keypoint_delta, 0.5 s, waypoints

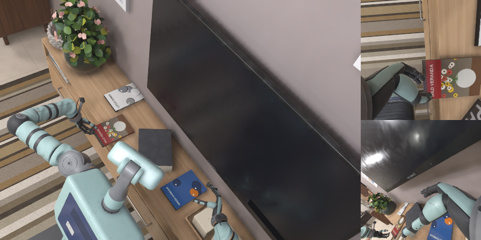R 248 1314 609, -79 9 61, 61 13 78, 81, tips 13 -10 103, 18 89 104, 3 90 105. L -259 1548 1035, 88 44 -17, 43 -90 -9, 33, tips 13 -17 104, 18 -62 106, 3 -63 106. Camera 2176, 10 80 59, 99 -12 0

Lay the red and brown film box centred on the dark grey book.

R500501501 L456569475511432548541433539t500501500i500499500m500501500
